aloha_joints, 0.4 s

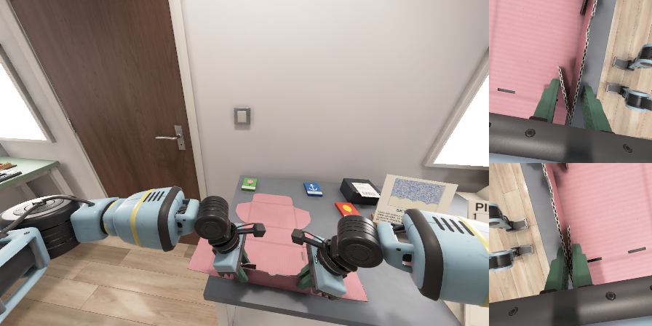R joints 122 37 -109 112 91 -53 -19, 464 -81 54, 4 35 -94, 100 2 5, 7. L joints 107 37 -90 112 82 -67 -15, 460 71 57, 5 -33 -94, -100 -2 -5, 30. Torso joints 396. Base. Camera 207 19 528, 86 18 -47, 20 -98 0
[1.868, 0.650, -1.578, 1.960, 1.429, -1.176, -0.254, 0.28, 2.130, 0.641, -1.907, 1.947, 1.589, -0.927, -0.327, 0.07, 0.396, 0.000, 0.000, 0.000]

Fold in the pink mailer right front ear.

[1.906, 0.745, -1.472, 1.951, 1.627, -1.239, -0.061, 0.28, 2.128, 0.640, -1.906, 1.942, 1.596, -0.930, -0.333, 0.00, 0.396, 0.000, 0.000, 0.000]
